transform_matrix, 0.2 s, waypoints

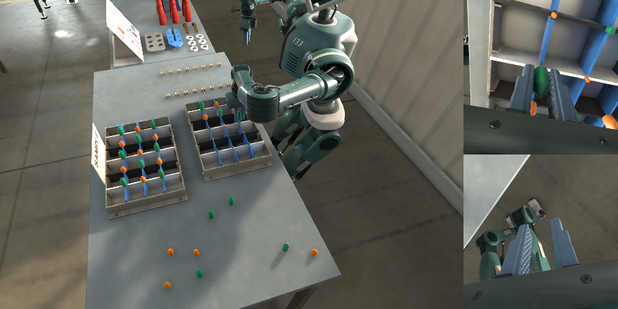R 268 -358 171, 0 0 -100, -38 -93 0, 24. L 330 132 96, 0 1 -100, 97 25 0, 17. Base. Camera 398 1015 898, -3 -65 -76, -100 4 0
right matrix: 0.926 -0.378 -0.003 0.268 -0.378 -0.926 0.002 -0.358 -0.004 -0.001 -1.000 0.171; gripper: 0.024
left matrix: -0.248 0.969 0.001 0.330 0.969 0.248 0.006 0.132 0.006 0.003 -1.000 0.096; gripper: 0.017
base: 0.000 0.000 0.000

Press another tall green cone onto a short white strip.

right matrix: 0.926 -0.378 -0.002 0.267 -0.378 -0.926 0.003 -0.358 -0.003 -0.002 -1.000 0.171
left matrix: -0.248 0.969 0.004 0.332 0.969 0.248 0.000 0.127 -0.001 0.004 -1.000 0.089; gripper: 0.000
